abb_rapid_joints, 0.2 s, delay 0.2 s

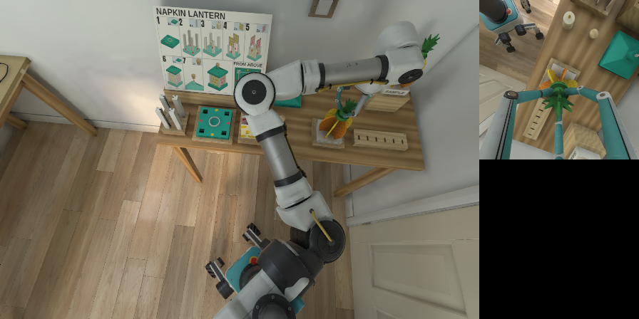R joints 120 11 69 114 66 98 103, 285 -638 186, 0 1 -100, 61 -79 0, 25, tips 0 -20 199, 16 9 199, -16 9 199. Torso joints 201. Base. Camera 194 -46 894, 27 -23 -93, -66 -75 0
MoveAbsJ [120.2,10.5,68.6,113.5,65.9,98.1,103.3], vmax, fine, tool0;
g_MoveTo 24.8;
Set_thumb [0.0,-19.5,198.7];
Set_index [16.3,9.1,198.6];
Set_middle [-15.9,8.7,198.6];
Set_torso [201.1];
Set_base [0.0,0.0,0.0];

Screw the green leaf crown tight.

MoveAbsJ [116.4,11.9,66.1,113.8,68.1,102.3,157.7], vmax, fine, tool0;
g_MoveTo 10.3;
Set_thumb [0.0,-3.4,193.7];
Set_index [-1.4,-2.4,191.7];
Set_middle [0.0,-4.9,191.7];
Set_torso [200.2];
Set_base [0.0,0.1,0.0];
